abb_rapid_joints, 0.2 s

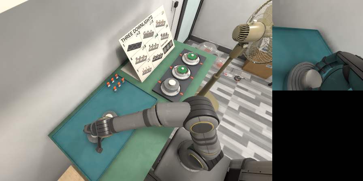R joints 17 22 51 102 -42 32 36, 510 219 42, 0 0 -100, 94 34 0, 31, tips 12 17 104, 20 61 105, 5 60 105. Torso joints 479. Base. Camera 234 185 688, 34 -38 -86, -80 -60 -5
MoveAbsJ [17.1,22.4,50.7,101.9,-42.0,31.5,36.3], vmax, fine, tool0;
g_MoveTo 31.4;
Set_thumb [12.5,16.8,104.0];
Set_index [19.8,61.2,105.2];
Set_middle [5.2,60.4,104.5];
Set_torso [479.1];
Set_base [0.0,0.0,0.0];

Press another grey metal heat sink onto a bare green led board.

MoveAbsJ [17.6,21.9,51.5,101.3,-41.0,32.4,35.4], vmax, fine, tool0;
g_MoveTo 16.4;
Set_thumb [16.5,52.8,90.0];
Set_index [17.9,41.1,99.4];
Set_middle [4.3,43.5,97.7];
Set_base [0.2,-0.1,0.0];
